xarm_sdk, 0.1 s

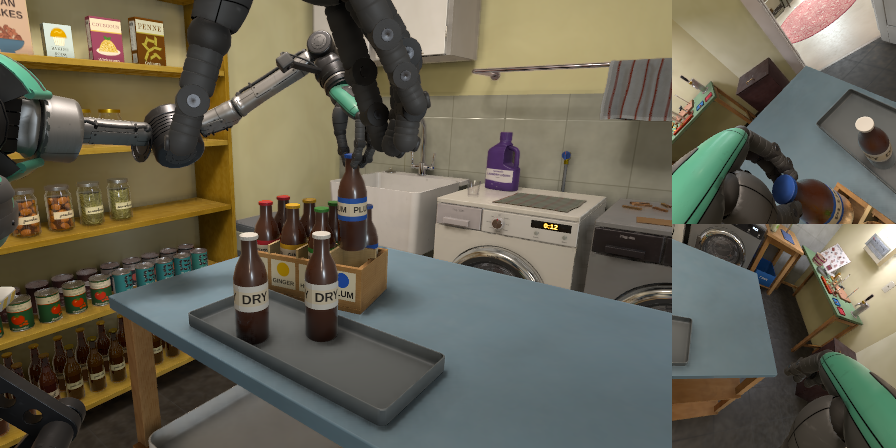R 400 -300 355, 0 0 -100, 100 0 0, 96, tips 15 -12 123, 21 106 124, 4 106 125, -13 107 122, -28 104 102. L 596 218 281, 1 -1 -100, -41 91 -1, 17, tips 15 -27 124, 24 -59 125, 6 -59 125, -10 -43 56, -22 -42 51. Base. Camera 359 -559 368, 25 94 -25, 97 -25 1
right.set_servo_cartesian([400.2, -299.7, 355.4, -179.9, 0.0, 89.9])
right.set_gripper_position(850)
right.move_thumb(15.0, -12.0, 123.1)
right.move_index(21.1, 105.6, 124.2)
right.move_middle(4.0, 106.3, 125.3)
right.move_ring(-12.5, 106.7, 121.6)
right.move_little(-28.1, 104.4, 102.2)
left.set_servo_cartesian([596.4, 218.4, 280.7, -179.3, 0.5, -156.0])
left.set_gripper_position(149)
left.move_thumb(14.7, -26.9, 124.2)
left.move_index(24.2, -58.8, 125.3)
left.move_middle(6.3, -58.5, 125.0)
left.move_ring(-10.4, -42.8, 56.0)
left.move_little(-21.9, -41.6, 50.7)
base.move(0.0, 0.0, 0.0)

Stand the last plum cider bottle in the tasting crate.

right.set_servo_cartesian([399.5, -300.0, 355.6, -180.0, 0.0, 89.9])
left.set_servo_cartesian([595.5, 217.8, 271.0, -179.3, 0.5, -156.0])
left.set_gripper_position(16)
left.move_thumb(16.6, -45.0, 118.9)
left.move_index(22.0, -48.0, 121.3)
left.move_middle(5.8, -50.6, 121.0)
left.move_ring(-10.6, -43.0, 56.0)
left.move_little(-21.5, -41.6, 50.6)
base.move(0.1, 0.1, 0.0)
